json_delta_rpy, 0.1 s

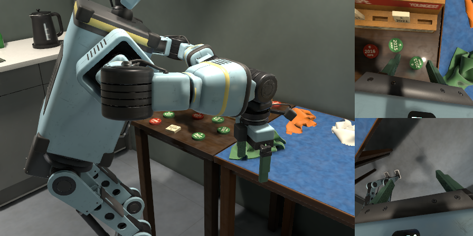R 336 -507 957, 0 0 -100, 0 -100 0, 110. L 491 54 858, 33 18 -93, 35 -93 -6, 68. Base. Camera -29 -1198 1442, 23 88 -42, 96 -27 -4

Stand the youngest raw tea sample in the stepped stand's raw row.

{"left": {"position": {"x": -16.6, "y": -4.6, "z": -3.4}, "rotation": {"roll": -2.7, "pitch": 6.0, "yaw": -1.1}}}
